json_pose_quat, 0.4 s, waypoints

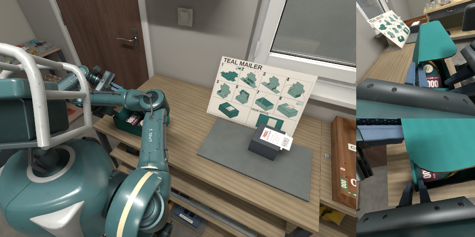R 418 185 98, 56 -2 -83, -4 -100 0, 17. L 499 162 169, 14 -92 -38, -89 5 -46, 4. Base. Camera -87 -375 701, 66 30 -69, 39 -92 -2
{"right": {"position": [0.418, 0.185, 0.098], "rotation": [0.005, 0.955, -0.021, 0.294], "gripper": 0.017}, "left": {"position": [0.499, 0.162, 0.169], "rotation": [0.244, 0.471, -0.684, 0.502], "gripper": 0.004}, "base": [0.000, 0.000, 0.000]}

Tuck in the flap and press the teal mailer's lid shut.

{"right": {"position": [0.446, 0.184, 0.057], "rotation": [0.005, 0.955, -0.021, 0.295]}, "left": {"position": [0.499, 0.162, 0.166], "rotation": [0.251, 0.472, -0.680, 0.502], "gripper": 0.000}}
